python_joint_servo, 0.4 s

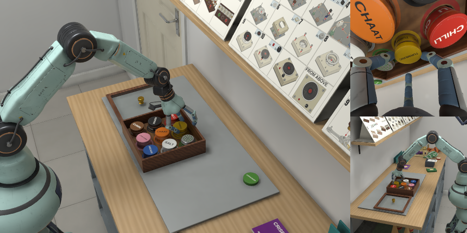R joints -7 41 91 -24 26 2, 630 37 941, 34 -13 -93, 87 43 25, 64, tips 0 -40 144, 30 20 150, -37 21 147. Torso joints 318. Base. Camera 123 -1206 2052, 28 73 -62, 92 -39 -5
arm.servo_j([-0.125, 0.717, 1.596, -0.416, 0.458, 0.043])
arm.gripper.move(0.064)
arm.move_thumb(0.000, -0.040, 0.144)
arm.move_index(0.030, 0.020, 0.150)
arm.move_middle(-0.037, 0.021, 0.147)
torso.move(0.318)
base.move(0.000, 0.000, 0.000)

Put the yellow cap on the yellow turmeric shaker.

arm.gripper.move(0.072)
arm.move_thumb(0.000, -0.045, 0.144)
arm.move_index(0.035, 0.023, 0.149)
arm.move_middle(-0.041, 0.023, 0.147)
